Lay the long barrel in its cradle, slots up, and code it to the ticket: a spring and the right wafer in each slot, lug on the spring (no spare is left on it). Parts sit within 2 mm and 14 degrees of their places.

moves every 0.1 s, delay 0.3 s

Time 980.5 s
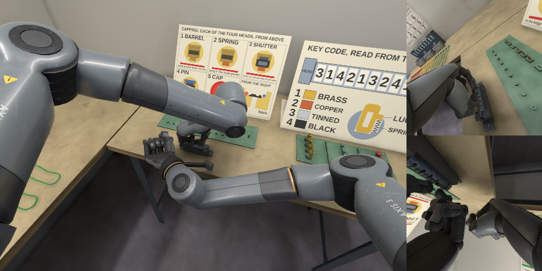C546 R466600355473454585442578523000t538563602i525542564m506540565r487537559e574580297 L492615355500600500599500484004t517468608i525440609m506456574r487460566e442531318 E506546

L500497500
L500493502500502499500
L501493509500511499500e497492498
L501495517500520500500
L501498521500524501500
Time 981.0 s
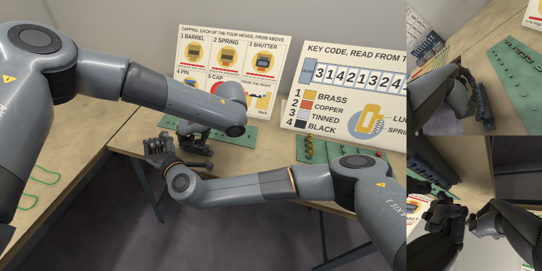C546 R466600355473454585442578523000t538563602i525542564m506540565r487537559e574580297 L492614355500600500599500484006t517469608i525438609m506456574r487460566e442531318 E506546

L502500522501526500500
L502501522501526500500
L502501522500526500500
L502501522500526500500e489496497
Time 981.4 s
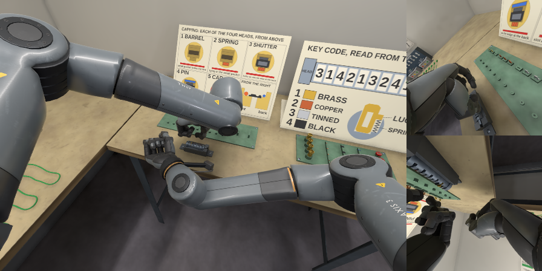C546 R466600355473454585442578523000t538563602i525542564m506540565r487537559e574580297 L493613363500600500590500455006t517469608i525438609m506456574r487460566e440529317 E506546

L502501522500526499500
L502501523501526499500
L502501523501526499500
L502501522500526499500
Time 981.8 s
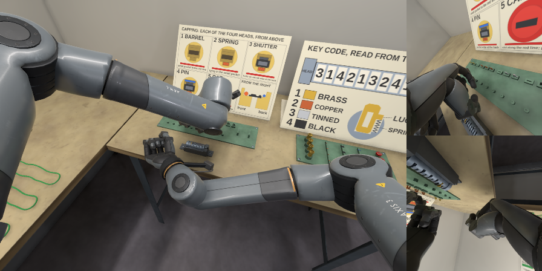C546 R466600355473454585442578523000t538563602i525542564m506540565r487537559e574580297 L494613372499600500566500424006t517469608i525438609m506456574r487460566e436528316 E506546

L501501522500526500500e489502498
L502501522501526500500e491502498
L502502523501526499500e491503498
L501506521500525499500
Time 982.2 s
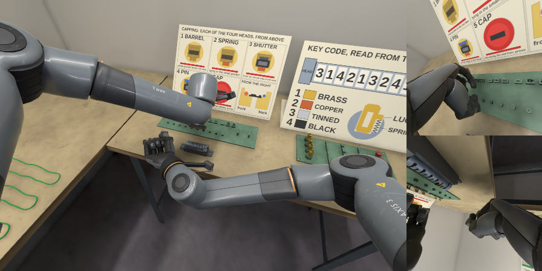C546 R466600355473454585442578523000t538563602i525542564m506540565r487537559e574580297 L495613382500600500532500405006t517469608i525438609m506456574r487460566e431529315 E506546

L501509519500522499500
L501511512500514499500
L501511505500506499500
L501507501
